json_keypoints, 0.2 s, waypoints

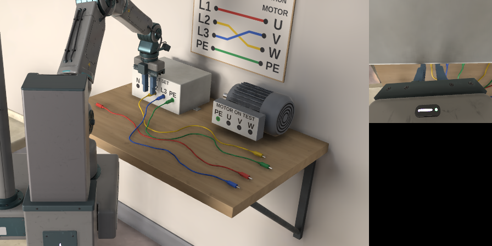R 610 -231 71, 4 -2 -100, -67 -74 -1, 24. Base. Camera -1280 -163 863, 89 -10 -44, -8 -100 5
{"arm": {"points": [604.5, -227.9, 190.7, 624.4, -214.5, 71.1, 594.8, -246.9, 70.6]}, "base": [0.0, 0.0, 0.000]}

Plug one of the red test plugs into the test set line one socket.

{"arm": {"points": [596.5, -212.4, 204.4, 616.8, -196.3, 85.2, 592.0, -232.5, 84.2]}, "base": [0.3, 0.0, 0.000]}
